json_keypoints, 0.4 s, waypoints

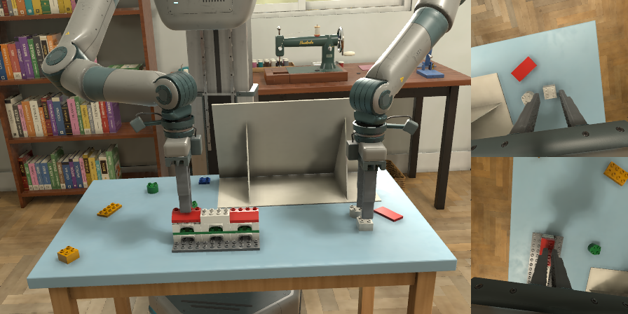R 565 47 87, 0 0 -100, -99 -15 0, 9. L 477 441 51, 0 0 -100, 99 12 0, 46. Base. Camera 1476 335 557, -92 -17 -36, -17 98 -5
{"right": {"points": [565.2, 46.7, 207.2, 579.2, 48.8, 87.2, 550.9, 44.6, 87.2]}, "left": {"points": [477.3, 440.9, 170.9, 509.9, 444.7, 50.9, 444.9, 436.9, 50.9]}, "base": [0.0, 0.0, 0.000]}

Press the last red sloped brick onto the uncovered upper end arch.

{"right": {"points": [565.7, 47.0, 190.7, 574.9, 48.5, 70.6, 555.1, 45.6, 70.7]}, "left": {"points": [476.8, 440.7, 171.3, 509.4, 444.4, 51.3, 444.4, 436.7, 51.3]}, "base": [0.1, 0.0, 0.000]}
